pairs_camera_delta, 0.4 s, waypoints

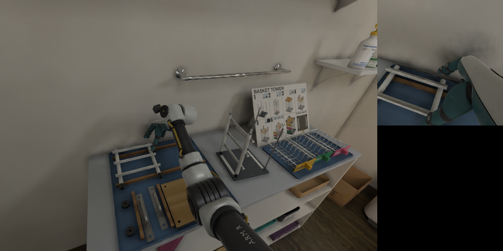R -169 70 763, -52 83 20, -42 -45 79, 92, tips 15 -8 124, 23 97 127, 6 102 126, -10 40 66, -22 39 60. Base. Head -33 26. Camera 563, 8 -84 -54

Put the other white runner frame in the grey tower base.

position x=-23 y=+38 z=+9 rotation rx=+0.1 ry=+0.0 rz=+0.0 grip=+1 thumb thumb_x=+0 thumb_y=+0 thumb_z=+0 index index_x=+0 index_y=+4 index_z=-1 middle middle_x=+0 middle_y=+0 middle_z=+0 ring ring_x=+0 ring_y=+0 ring_z=+0 little little_x=+0 little_y=+0 little_z=+0 | base forward=+0 left=+0 turn_left=+0.0
